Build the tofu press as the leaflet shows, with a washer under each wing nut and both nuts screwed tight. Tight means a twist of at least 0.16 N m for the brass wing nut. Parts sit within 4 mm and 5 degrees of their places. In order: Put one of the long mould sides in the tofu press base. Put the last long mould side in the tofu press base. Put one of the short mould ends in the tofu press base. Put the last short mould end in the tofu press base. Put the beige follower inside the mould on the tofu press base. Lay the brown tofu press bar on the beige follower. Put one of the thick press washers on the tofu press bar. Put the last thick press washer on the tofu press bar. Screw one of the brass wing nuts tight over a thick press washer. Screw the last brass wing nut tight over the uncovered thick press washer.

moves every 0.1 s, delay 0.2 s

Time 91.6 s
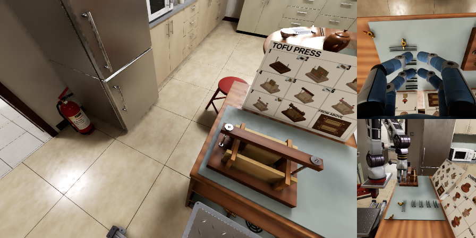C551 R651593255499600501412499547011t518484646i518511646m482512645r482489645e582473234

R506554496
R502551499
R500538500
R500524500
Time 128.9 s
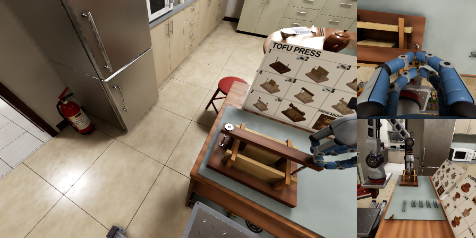C551 R596593294500600499595500469000t518490647i518505646m482511647r482496646e558469233

R500491500500490500500t500499500i500499499m500502500r500502499
R502483499i500497499m500501500r500504499
R507478494500498500500t500497500i500500499m500504500r500501498
R515479488500497500500t500494500i500506500m500506500r500493499
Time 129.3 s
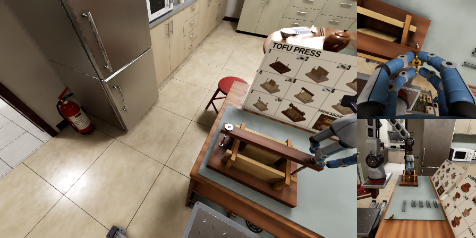C551 R596592294500600499599500488004t518489647i518509647m482512647r482491647e558469232

R526493479500494500500t501496500m500503500
R536509471500492500500i500506501r500493501
R541519466500491500500t500500499m500499499
R542520465500490500500
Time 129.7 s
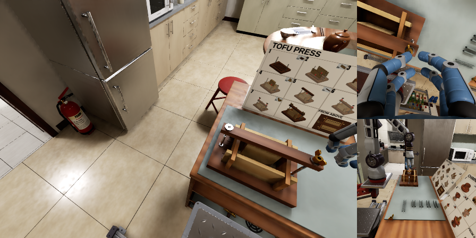C551 R604585288500600500600500494013t518484647i518513646m482516647r482487646e556469228

R542519466499490499500
R543519466499491499500
R543519465499491499500
R543520465500490499500
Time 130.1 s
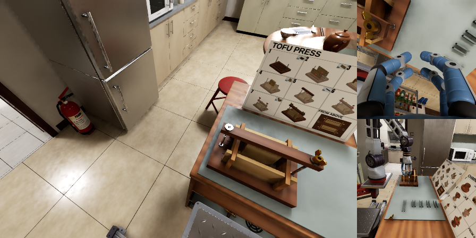C551 R619592276499600500600501506015t518484646i518515647m482515646r482485647e562469232

R542520466500490499500
R543520466500491499500
R543520466499491499500
R543519465499490499500
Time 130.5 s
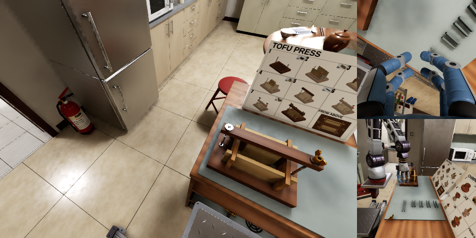C551 R637600262499600501598501519015t518484646i518515647m482515646r482485647e575471235

R543519466499490499500
R543519466500491499500
R543520466500491499500
R542519466500490499500
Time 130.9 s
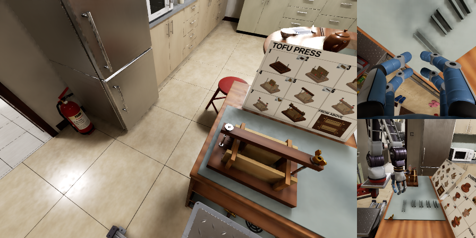C551 R657609246500600500594500534015t518484646i518515647m482515646r482485647e596478233

R542519466499490500500
R539518469499492500500
R527517479499495499500
R512514490500497499500
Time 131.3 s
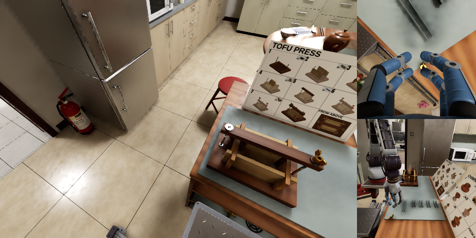C551 R673615234500600501589500545015t518484646i518515647m482515646r482485647e608484229

R503509497
R501505499
hold
R500501500
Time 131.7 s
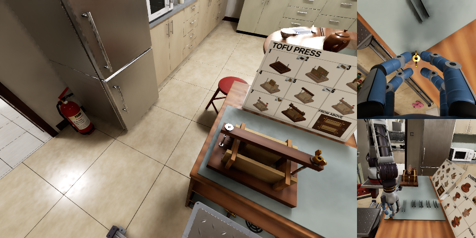C551 R680621228500600501587500550015t518484646i518515647m482515646r482485647e616489226

hold
hold
R500507499
R500513498
R500517498
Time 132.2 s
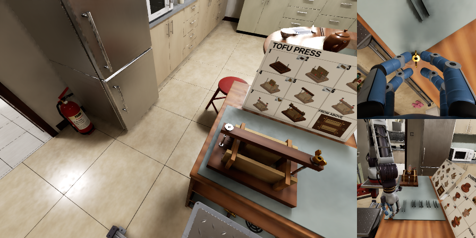C551 R680622228500600501587500550015t518484646i518515647m482515646r482485647e617489226

R500516499t500501500i500498500m500499500r500502500
R500511500t500504500i500495500m500495500r500505500
R500505500t500504500i500495500r500505500
Rt500504500i500495500m500495500r500505500
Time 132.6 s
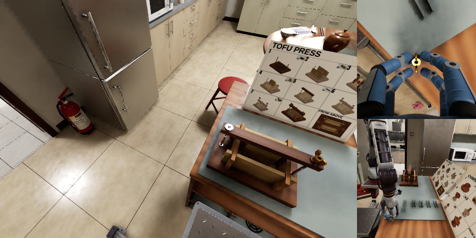C551 R680628227500600501587500550013t518485646i518514647m482515646r482486647e620492226

Rt500504500i500495500m500495500r500505500
Rt500504500i500495500m500495500r500506500
Rt500504500i500495500m500498500r500502500
Rt500504498i500492496m500492496r500508496
